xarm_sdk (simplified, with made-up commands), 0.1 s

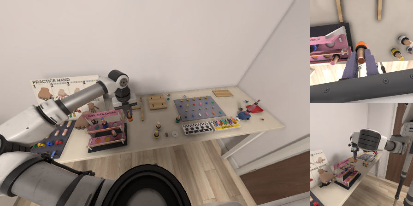R 642 67 173, 1 -1 -100, 15 -99 1, 17. Base. Head -10 45. Camera 250 -14 627, 70 -12 -71, -17 -98 0
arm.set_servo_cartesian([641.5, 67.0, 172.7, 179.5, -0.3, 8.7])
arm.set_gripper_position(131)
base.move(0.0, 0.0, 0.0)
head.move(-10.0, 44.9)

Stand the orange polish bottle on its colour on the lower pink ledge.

arm.set_servo_cartesian([622.9, 133.2, 185.7, 180.1, 0.1, 6.7])
arm.set_gripper_position(78)
base.move(0.1, -0.2, 0.0)
